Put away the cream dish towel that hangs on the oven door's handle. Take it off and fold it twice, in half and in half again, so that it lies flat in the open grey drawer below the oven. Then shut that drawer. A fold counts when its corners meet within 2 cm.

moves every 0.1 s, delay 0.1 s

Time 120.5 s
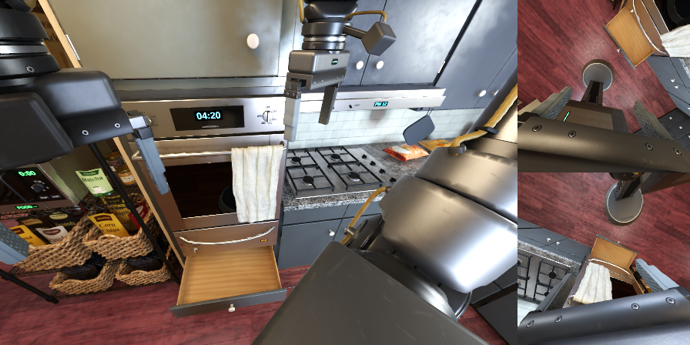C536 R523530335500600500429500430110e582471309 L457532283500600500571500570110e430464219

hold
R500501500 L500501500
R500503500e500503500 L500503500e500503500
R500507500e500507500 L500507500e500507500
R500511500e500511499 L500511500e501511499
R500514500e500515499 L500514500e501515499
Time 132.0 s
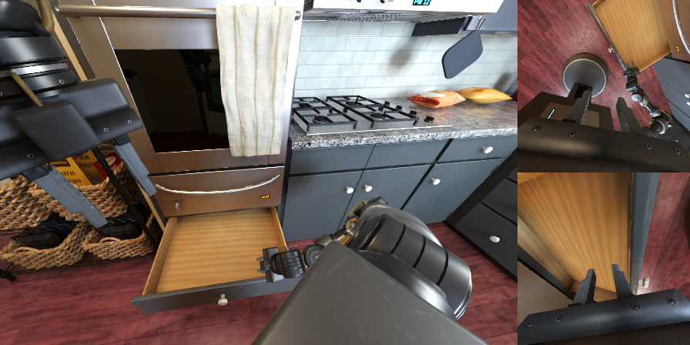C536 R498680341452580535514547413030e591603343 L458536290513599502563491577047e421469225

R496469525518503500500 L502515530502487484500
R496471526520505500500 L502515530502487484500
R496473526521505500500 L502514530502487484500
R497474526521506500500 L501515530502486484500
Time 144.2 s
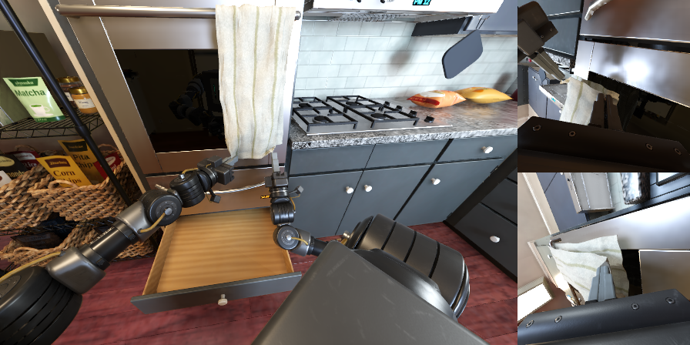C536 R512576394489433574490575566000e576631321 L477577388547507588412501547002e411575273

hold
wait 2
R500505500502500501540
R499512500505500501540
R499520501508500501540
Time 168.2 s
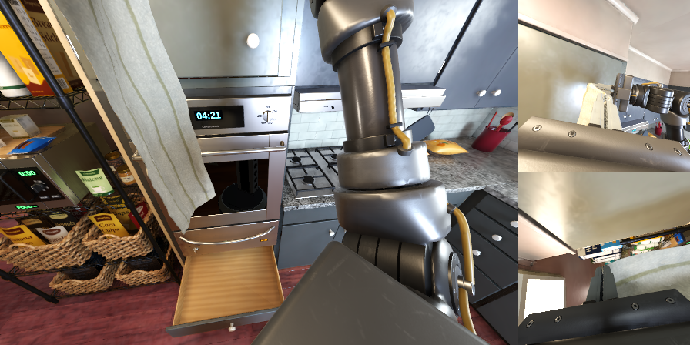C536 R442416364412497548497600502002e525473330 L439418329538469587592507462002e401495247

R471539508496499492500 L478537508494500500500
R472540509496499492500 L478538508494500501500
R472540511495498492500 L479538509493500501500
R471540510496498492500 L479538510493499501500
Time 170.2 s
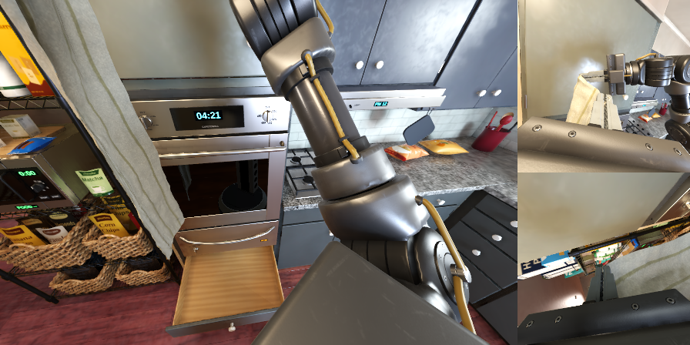C536 R409460374415531542528595487002e503486336 L414460339536491593593500464002e382520249

hold
hold
hold
hold
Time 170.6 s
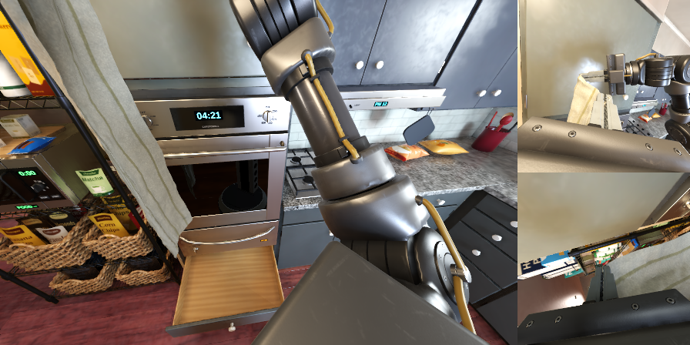C536 R409460374415531542528595487002e504486336 L414460339536491593593500464002e383520249

hold
hold
hold
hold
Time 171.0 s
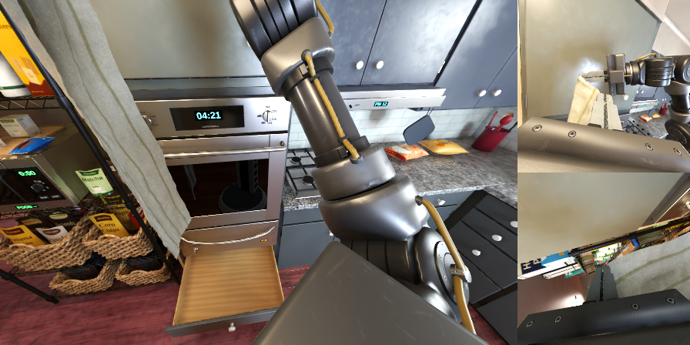C536 R409460374415531542528595487002e504486336 L414460339536491593593500464002e382520249

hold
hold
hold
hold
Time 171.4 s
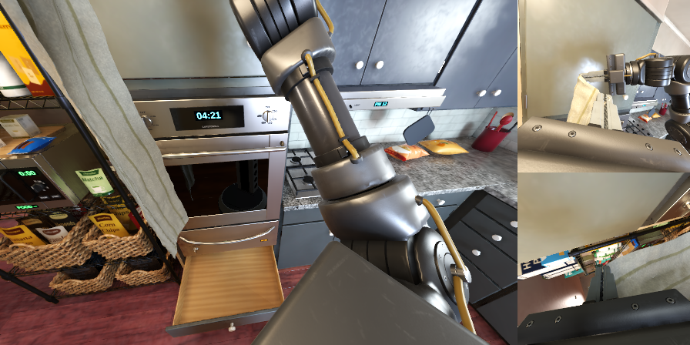C536 R409460374415531542528595487002e504486336 L414460339536491593593500464002e382520249

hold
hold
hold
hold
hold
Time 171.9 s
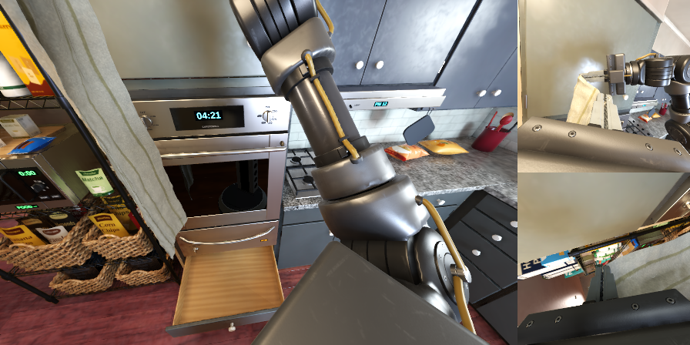C536 R409460374415531542528595487002e504486336 L414460339536491593593500464002e382520249

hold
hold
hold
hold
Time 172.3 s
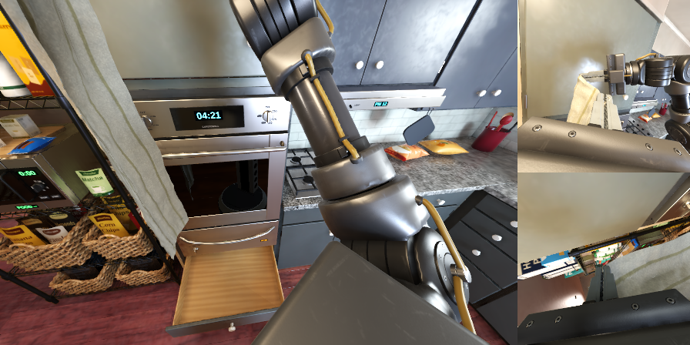C536 R409460374415531542528595487002e504486336 L414460339536491593593500464002e382520249

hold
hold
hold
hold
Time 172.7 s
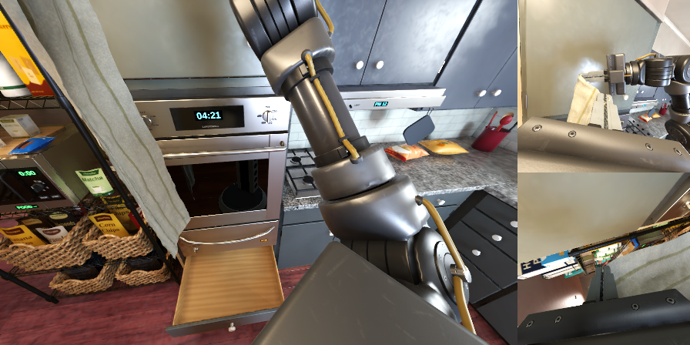C536 R409460374415531542528595487002e504486336 L414460339536491593593500464002e382520249

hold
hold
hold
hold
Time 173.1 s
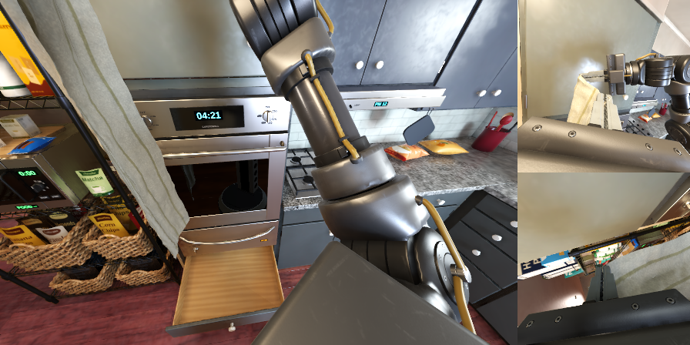C536 R409460374415531542528595487002e504486336 L414460339536491593593500464002e382520249

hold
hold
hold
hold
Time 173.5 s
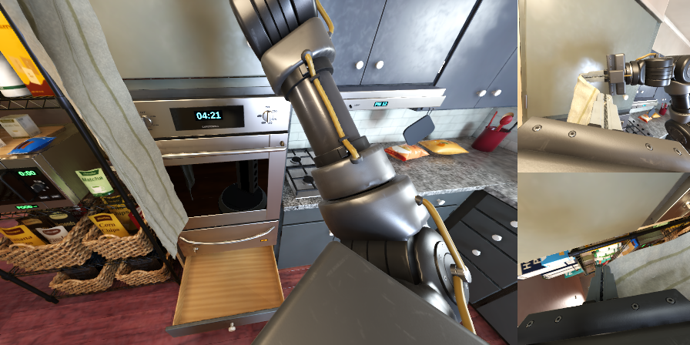C536 R409460374415531542528595487002e504486336 L414460339536491593593500464002e382520249

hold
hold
R500501500 L500501499
R500503500e500504501 L500503499e498502498
R500507500e500507501 L500507500e499506498
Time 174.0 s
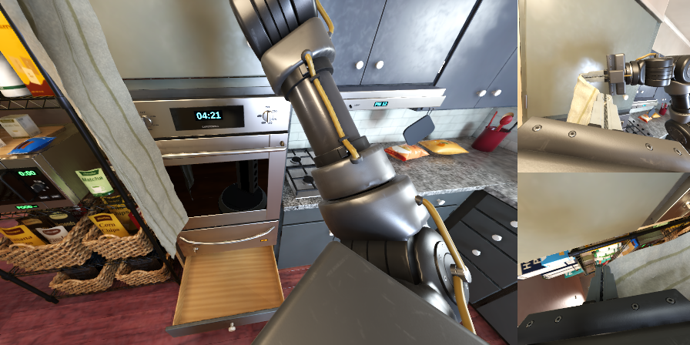C536 R409460374415531542528595487002e504486337 L414460339536491593593500464002e382521249

R500511499e500511499 L500511500e500510499
R500515499e501515499 L500515500e501515500
R500518500e500518499 L500518500e501518500
R500521500e501522501 L500521500e500521500
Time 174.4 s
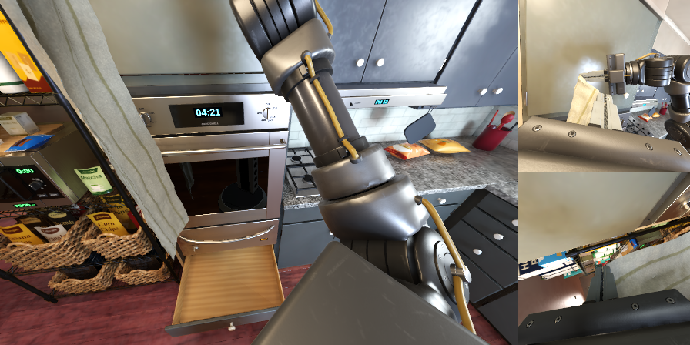C536 R409461374415531542528595487002e504487337 L414461339536491593593500464002e382522248

R501525500e501525504 L501524500e499524500
R501528500e502528507 L500528500e498528500
R500527500e501527505 L500527500e499527500
R500524500e500524501 L500524500e500524500
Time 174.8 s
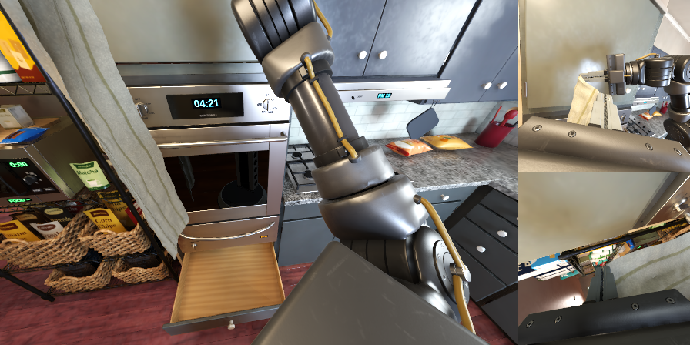C536 R409461374415531542528595487002e504488339 L414461339536491593593500464002e382523248

R500521499e500521498 L500520499e501520500
R500521498e500521498 L501520499e501521500
R500521498e500522499 L501521499e500522500
R500522499e500523501 L501523499e500523500
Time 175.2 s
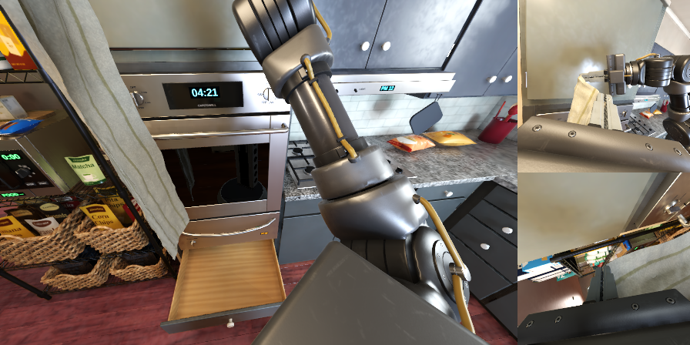C536 R409462374415531542528595486002e504488339 L414462339536491593593500464002e382522248

R500522500e500522500 L500522500e500522500
R500522501e500521499 L499521500e500521500
R500521500e500521498 L500520500e501520500
R501522499e500523500 L501523499e500523500
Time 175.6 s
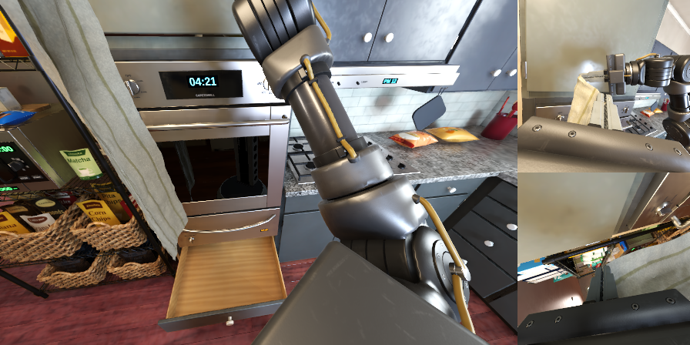C536 R409462374415531542528595486002e504488339 L414462339536491593593500464002e382522248

R501522499e500523500 L501523499e500523500
R501523500e500523500 L500523500e500523500
R500522500e500522499 L499522500e501521500
R500522500e500522499 L500521500e501521500
